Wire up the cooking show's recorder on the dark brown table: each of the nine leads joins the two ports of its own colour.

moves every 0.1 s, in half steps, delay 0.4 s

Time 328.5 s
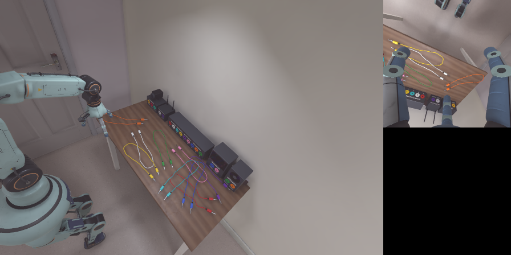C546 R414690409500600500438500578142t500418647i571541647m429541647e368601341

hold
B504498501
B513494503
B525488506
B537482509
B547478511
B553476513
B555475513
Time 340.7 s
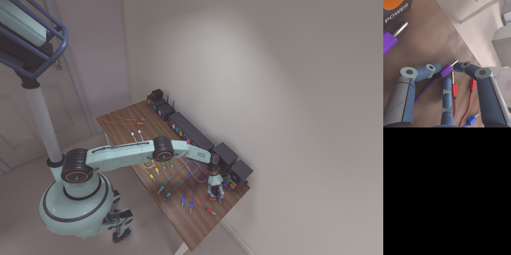C546 R598766358535573441441468426029t500478646i520511647m481512647e501682375

Rt500513491i483490488m519486486
Rt500514492i486492490
hold
Ri488494493
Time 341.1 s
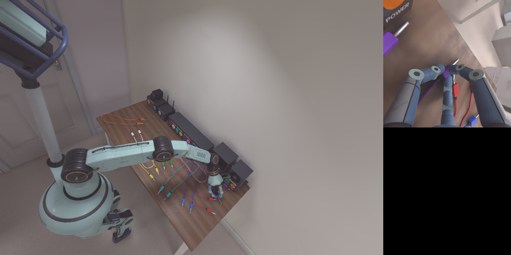C546 R598767358535573441441468426011t500486647i509505645m488509647e501682375

Ri490495494m517486487
Ri491495495
R496494499502492500500
R491480498502484502500
R487458497500482502500t500511494i495497498m514486489
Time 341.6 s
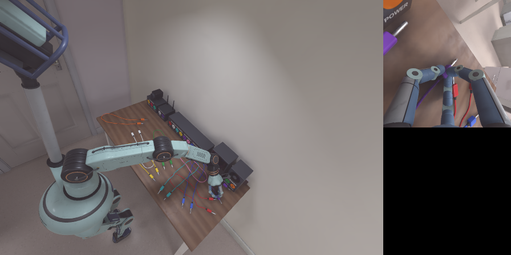C546 R598766358535573441441468426008t500486645i506503642m488509646e501682375

R482438500500480500500t500509495i499500500m511488491
R474422510500478500500m511487491
R466412522500478502500i499500501
R461408537500478502500t500511495i498499500m513487491
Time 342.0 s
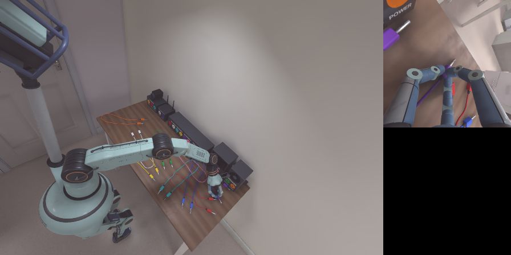C546 R597764358539573444447468421007t500486645i505503641m488508646e500676374

R461416548498478502500t500513494i496498499m514486489
R463420553498476500500t500514492i494496496m516485487
R463424555500476500500t500515492i493495496m517484487
R462422558500476502500t500510495i500499500m511487491
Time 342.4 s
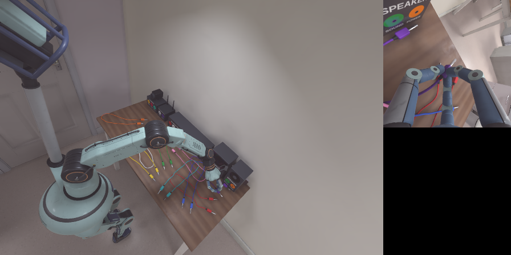C546 R591746361548573451461468414008t500486646i506503642m488508646e493654374

R462422558500474502500t500511494i498498498m513485489
R464424557500474500500t499513493i496497497m515484488
R465420555498476498500t499512494i498498499m513485489
R468416550498476498500t499511495i501499501m512487491
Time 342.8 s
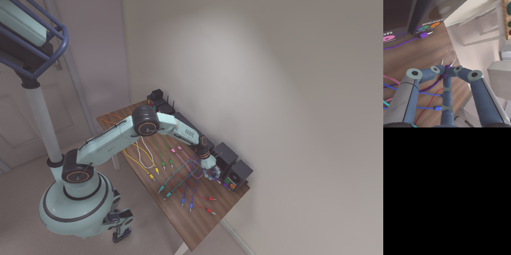C546 R582729373556573460477467408007t500486645i505503643m488508646e481637376

R469410544498474498500t499511494
R473406537500476498500t499512494i500499500m513486490
R478406530499478496500t499512494m512486490
R481400525499478494500t499512494
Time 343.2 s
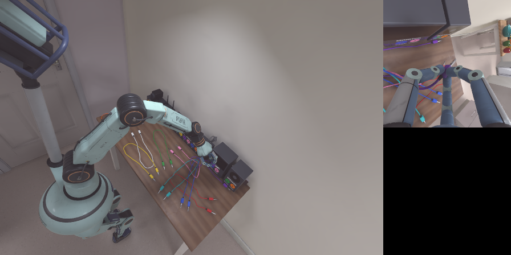C546 R575714384562572470493466406008t500486646i505503642m488507646e468624376

R484398518498480492500t499513493i498498499m514485489
R488396509498482490500t499515492i496497498m515484487
R492400502498484490500t499516491i494496496m517483485
R496396499498486490500t499516491i494496497
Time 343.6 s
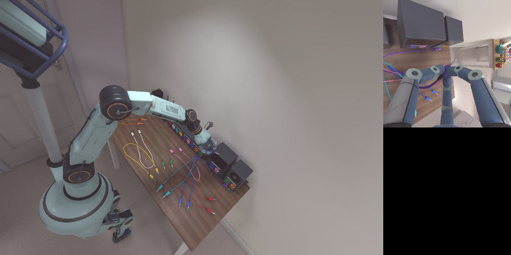C546 R569691393570570482511465407008t500485646i507503643m488507646e455614372

R495394497497488488500t499516491
R493398495499490486500t499515492i495496497m517482486
R491400496499492486500
R490396494499494486500
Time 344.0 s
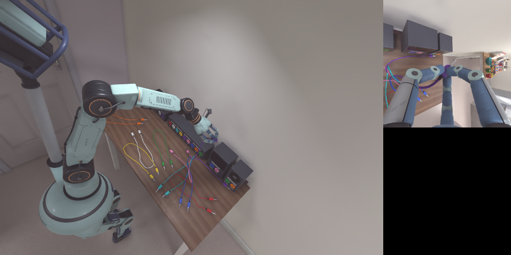C546 R566668395576564490521462410008t500486646i506503643m488507646e444608367

R488396494499496486500
R488398492499496486500
R486398493499498486500
R486400491499500486500t499515492i496497498
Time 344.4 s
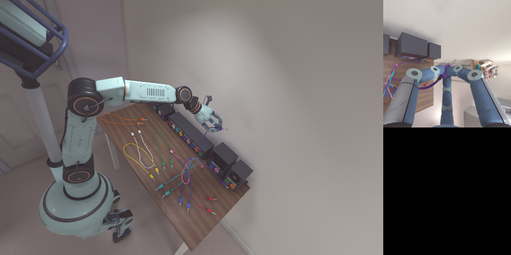C546 R565648395582557495523459412008t500486646i506503643m488507646e435604363

R486400493499498486500
R488400494499498486500
R491400496501500485500
R493398495500500484500
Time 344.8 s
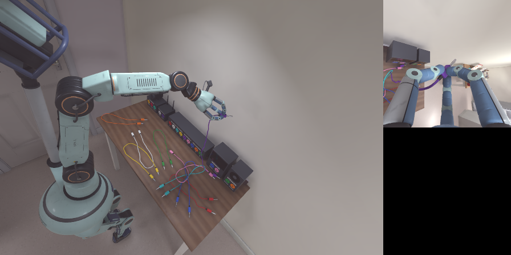C546 R562625393588548497521456413008t500486646i506503643m488507646e429602360

R495398497498500484500
R496396499498500482500t499515491i497497498m517481485
R498398500500500482500
R498398498500500480500
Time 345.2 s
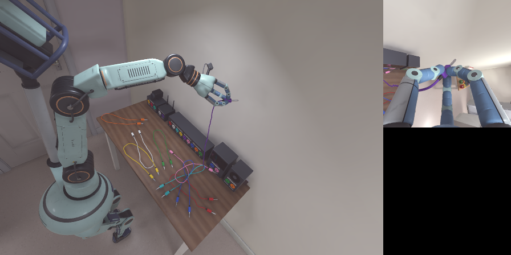C546 R559600391593537498516454413008t500486646i506503643m488507646e426602359

R498398498500500480500
R498402500499500478500t499515492i498498499
R500412502499500478500
R500428500499500476500
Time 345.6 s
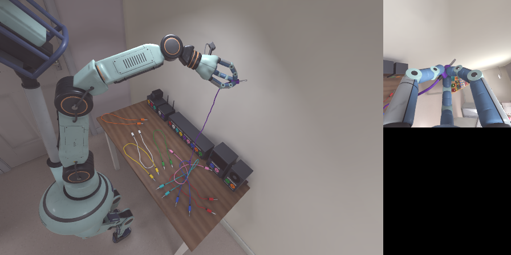C546 R558577391597525498510452413008t500485645i506503643m488507646e428602360

R498444500499500478500
R498468500499500486500t499516492
R500488500t499516492
Rt499516492i499498499
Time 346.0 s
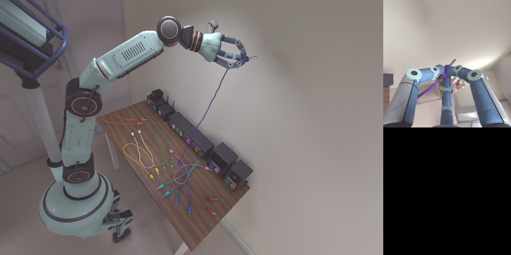C546 R558557391599510497503450413008t500485645i506503643m488507646e434604363

Rt499516492m517482485
Rt499516491
Rt499516491
Rt499516491
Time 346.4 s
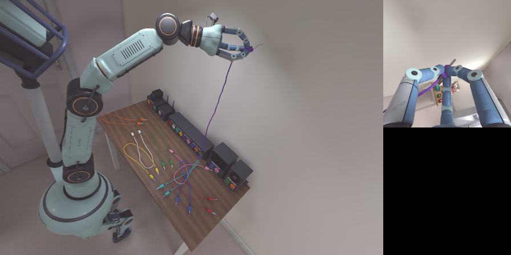C546 R558551391600501497498450413008t500485645i506503643m488507646e435604363

Rt499516491
Rt499516492m517482486
Rt499516492
Rt499516492i500498500
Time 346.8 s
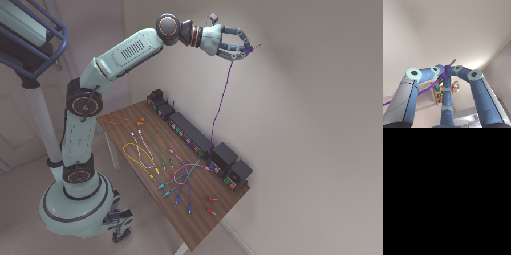C546 R558551391600501497498450413008t500485645i506503643m488507646e434604363

Rt499516491
Rt498516491
Rt498516491
Rt498516491
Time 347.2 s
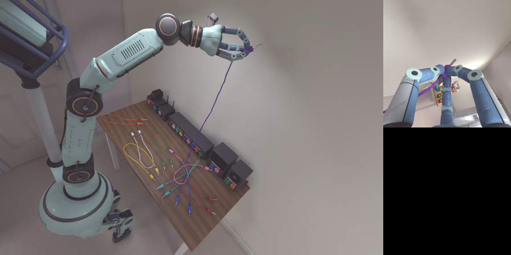C546 R558551391600501497498450413008t500485646i506503643m488507646e434604363

Rt498516491
Rt498516491
Rt498516491
Rt498516491m516482486
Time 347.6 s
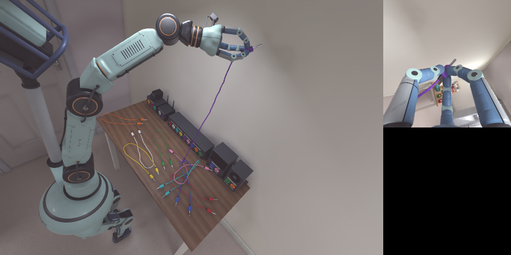C546 R558551391600501497498450413008t500486645i507503644m488507646e434604363

Rt498516491
Rt498516491
Rt498516491
Rt498516491
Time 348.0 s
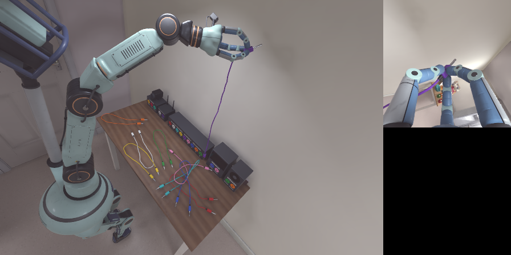C546 R558551391600501497498450413008t500486645i507503644m488507646e434604363

Rt498516491
Rt498516491
Rt498516491i499499499
Rt498516491
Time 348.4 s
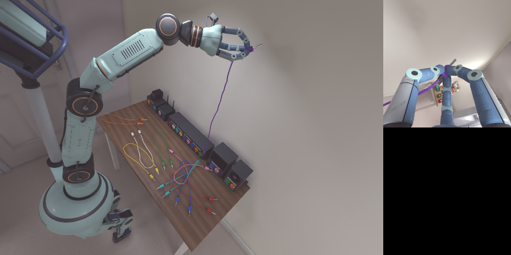C546 R558551391600501497498450413008t500486645i507502644m488507646e434604363

Rt498516491
Rt498516492
Rt498516492i499499500
Rt498516491
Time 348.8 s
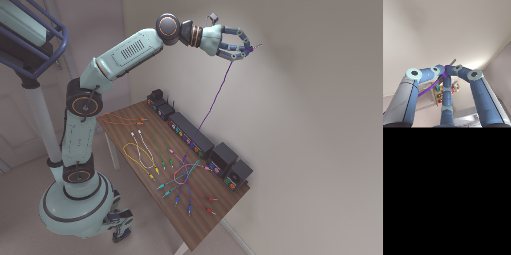C546 R558551391600501497498450413008t500486645i507503644m488507646e434604363

Rt498516491
Rt498516491
Rt498516491
Rt498516491
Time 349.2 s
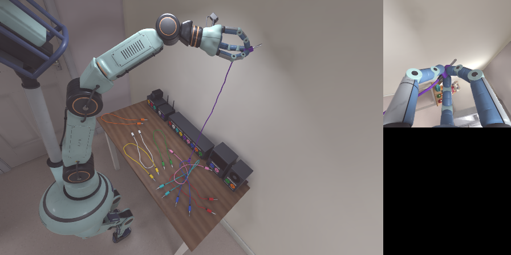C546 R558551391600501497498450413008t500486646i507503644m488507646e434604363

Rt498516491
Rt498516491
Rt498516491
Rt498516491
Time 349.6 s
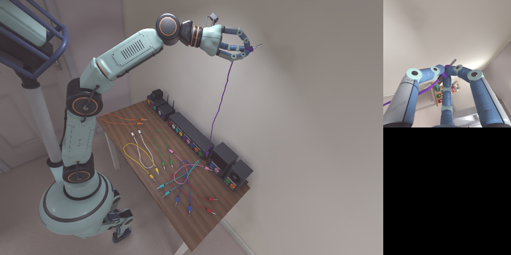C546 R558551391600501497498450413008t500486645i507503644m488507646e434604363

Rt498516491
Rt498516491
Rt498516491
Rt498516491
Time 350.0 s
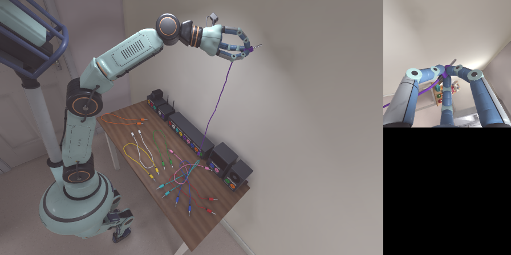C546 R558551391600501497498450413008t500486645i507503644m488507646e434604363

Rt498516491
Rt498516491
Rt498516491
Rt498516491
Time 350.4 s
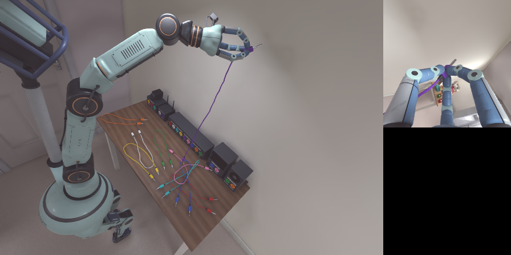C546 R558551391600501497498450413008t500486645i507503644m488507646e434604363

Rt498516491
Rt498516491
Rt498516491
Rt498516491
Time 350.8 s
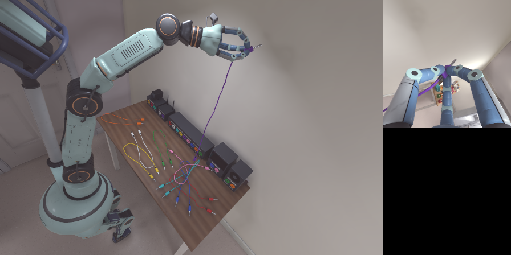C546 R558551391600501497498450413008t500486645i507503644m488507646e434604363

Rt498516491
Rt498516491
Rt498516491
Rt498516491
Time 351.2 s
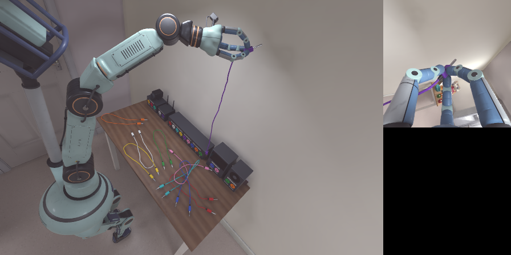C546 R558551391600501497498450413008t500486645i507503644m488507646e434604363

Rt498516491i499500499
Rt498516491
Rt498516491i499500500
Rt498516491
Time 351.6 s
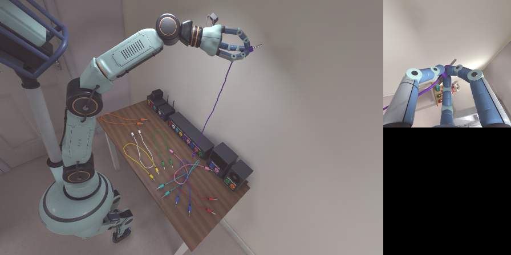C546 R558551391600501497498450413008t500486645i507503644m488507646e434604363

Rt498515491
Rt498515492
Rt498515491
Rt498515491
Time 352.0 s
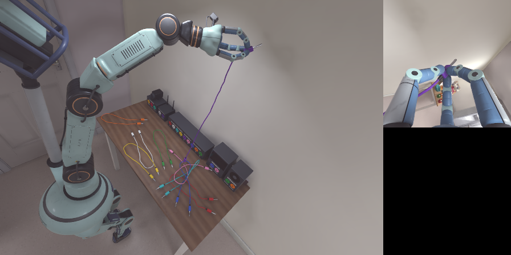C546 R558551391600501497498450413008t500486645i507503644m488507646e434604363

Rt498515491
Rt498515492
Rt498515492
Rt498515492
